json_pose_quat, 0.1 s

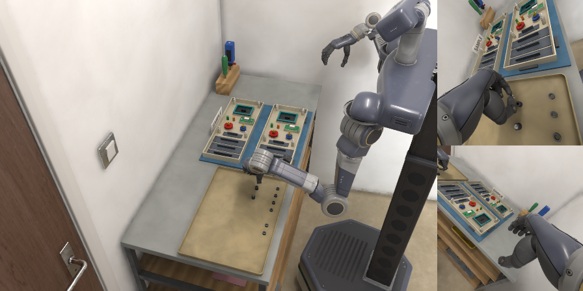R 353 -386 232, 11 22 -97, 84 50 21, 66, tips 14 6 125, 21 87 126, 4 87 125, -12 88 122, -28 89 109. L 411 268 49, 0 0 -100, -65 76 0, 0, tips 17 -36 107, 19 -54 108, 6 -44 65, -10 -41 58, -21 -40 52. Base. Camera -84 1281 1228, 41 -63 -66, -86 -51 -5
{"right": {"position": [0.353, -0.386, 0.232], "rotation": [0.008, -0.483, -0.867, -0.125], "gripper": 0.066, "thumb": [0.014, 0.006, 0.125], "index": [0.021, 0.087, 0.126], "middle": [0.004, 0.087, 0.125], "ring": [-0.012, 0.088, 0.122], "little": [-0.028, 0.089, 0.109]}, "left": {"position": [0.411, 0.268, 0.049], "rotation": [0.000, 0.344, -0.939, -0.001], "gripper": 0.000, "thumb": [0.017, -0.036, 0.107], "index": [0.019, -0.054, 0.108], "middle": [0.006, -0.044, 0.065], "ring": [-0.010, -0.041, 0.058], "little": [-0.021, -0.040, 0.052]}, "base": [0.000, 0.000, 0.000]}

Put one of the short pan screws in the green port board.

{"right": {"thumb": [0.015, 0.006, 0.125], "ring": [-0.012, 0.089, 0.122], "little": [-0.027, 0.090, 0.109]}, "left": {"position": [0.416, 0.227, 0.071], "rotation": [0.002, 0.326, -0.945, 0.000], "thumb": [0.018, -0.043, 0.103], "index": [0.020, -0.048, 0.105], "middle": [0.006, -0.044, 0.063], "ring": [-0.010, -0.041, 0.057], "little": [-0.021, -0.041, 0.052]}}
